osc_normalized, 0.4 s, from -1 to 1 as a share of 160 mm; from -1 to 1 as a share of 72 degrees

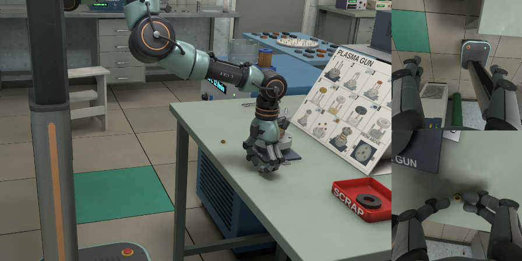R 407 -420 11, -1 1 -100, 29 -96 -1, 21, tips 0 -20 129, 12 19 131, -12 18 130. L 276 290 225, 0 0 -100, 0 -100 0, 126, tips 0 75 145, 12 -74 147, -12 -74 147. Base. Camera -148 -1393 554, 32 87 -37, 94 -33 4

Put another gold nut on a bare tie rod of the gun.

[0.002, 0.003, -0.048, 0.000, 0.000, 0.000, 0.67, 0.000, 0.000, 0.000, 0.000, 0.000, 0.000, 0.000, 0.000, 0.000, 0.000, 0.000, 0.000, 0.000, 0.000, 0.000, -1.00, 0.000, 0.000, 0.000, 0.000, 0.000, 0.000, 0.000, 0.000, 0.000, 0.000, 0.000, 0.000]
